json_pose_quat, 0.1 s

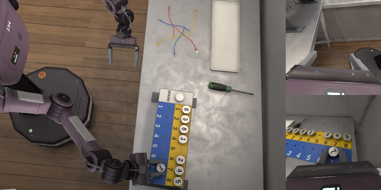R 710 -376 127, 79 16 -60, 21 -98 1, 32. L 510 88 6, 2 -76 -65, -99 8 -13, 110. Camera 655 -448 1277, -3 29 -96, 100 10 0
{"right": {"position": [0.710, -0.376, 0.127], "rotation": [0.042, -0.888, -0.099, -0.448], "gripper": 0.032}, "left": {"position": [0.510, 0.088, 0.006], "rotation": [0.266, 0.597, -0.684, 0.325], "gripper": 0.110}}

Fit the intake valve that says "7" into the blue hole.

{"right": {"position": [0.710, -0.376, 0.126], "rotation": [0.043, -0.889, -0.099, -0.446], "gripper": 0.043}, "left": {"position": [0.510, 0.087, 0.006]}}
